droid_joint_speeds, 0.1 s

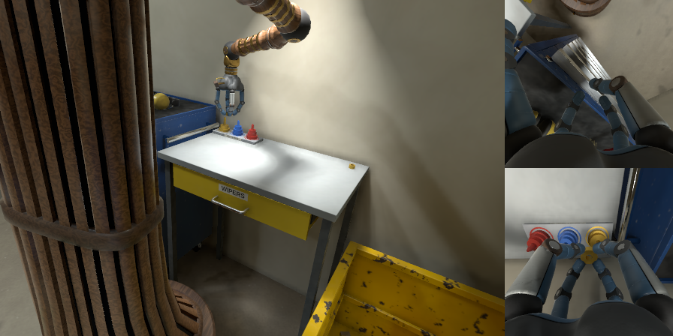R joints 21 77 -103 77 80 -75 28, 748 -46 977, 0 0 -100, 87 50 0, 28, tips 0 -23 178, 24 0 179, 0 25 179, -24 0 179. L joints 86 78 -115 141 63 -85 51, 398 339 1033, 0 0 -100, -99 14 0, 20, tips 0 14 179, 140 0 161, 0 -26 179, -45 0 179. Torso joints 510. Base. Camera -623 -560 1342, 88 24 -41, 30 -95 8

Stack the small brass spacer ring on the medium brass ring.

[-0.17, -0.04, 0.05, -0.19, 0.00, 0.00, -0.03, 0.93, 0.000, 0.000, 0.000, 0.000, 0.000, 0.000, 0.000, 0.000, 0.000, 0.000, 0.000, 0.000, 0.00, 0.00, 0.00, 0.01, 0.00, -0.01, 0.01, 0.90, 0.000, 0.000, 0.000, 0.000, 0.000, 0.000, 0.000, 0.000, 0.000, 0.000, 0.000, 0.000, -0.001, 0.000, 0.000, 0.00]
